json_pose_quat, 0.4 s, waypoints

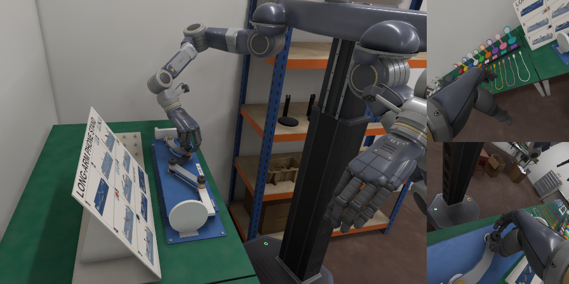R 363 -213 95, 0 0 -100, -43 90 0, 33, tips 15 23 124, 24 70 125, 6 71 125, -10 41 61, -22 40 55. L 338 397 279, 0 0 -100, -100 0 0, 96, tips 15 12 123, 21 -106 124, 4 -106 125, -13 -107 122, -28 -104 102. Base. Camera 781 628 613, -47 -75 -47, -87 50 6
{"right": {"position": [0.363, -0.213, 0.095], "rotation": [0.001, -0.218, 0.976, 0.001], "gripper": 0.033, "thumb": [0.015, 0.023, 0.124], "index": [0.024, 0.070, 0.125], "middle": [0.006, 0.071, 0.125], "ring": [-0.010, 0.041, 0.061], "little": [-0.022, 0.040, 0.055]}, "left": {"position": [0.338, 0.397, 0.279], "rotation": [0.000, -0.708, 0.706, 0.002], "gripper": 0.096, "thumb": [0.015, 0.012, 0.123], "index": [0.021, -0.106, 0.124], "middle": [0.004, -0.106, 0.125], "ring": [-0.013, -0.107, 0.122], "little": [-0.028, -0.104, 0.102]}, "base": [0.000, 0.000, 0.000]}

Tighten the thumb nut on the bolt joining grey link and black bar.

{"right": {"position": [0.362, -0.214, 0.095], "rotation": [-0.001, -0.613, 0.790, 0.000], "gripper": 0.034, "thumb": [0.015, 0.022, 0.124], "index": [0.023, 0.071, 0.125], "middle": [0.007, 0.071, 0.125], "ring": [-0.010, 0.040, 0.066], "little": [-0.022, 0.040, 0.058]}}
